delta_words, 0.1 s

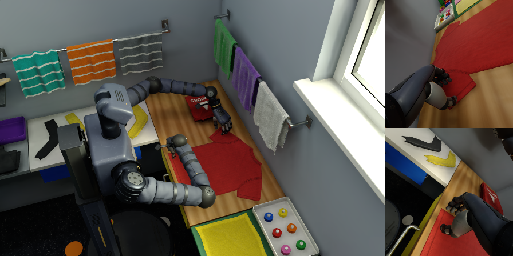R -117 1560 1301, 0 100 0, -31 0 95, 40, tips 15 19 125, 21 74 126, 4 75 125, -12 75 122, -28 76 109. L 142 1560 1465, 0 100 -1, -62 1 78, 40, tips 15 -20 125, 21 -74 125, 4 -74 125, -12 -75 122, -27 -77 109. Base. Camera 2397, 0 73 69, 100 1 0

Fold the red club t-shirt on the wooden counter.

R down 4 tipaway 0 close 1t500500500i500500499m500500500r500500500 L down 3 tipaway 0 open 1t500500500i500500500m500500500r500500500l500500500 B500500500
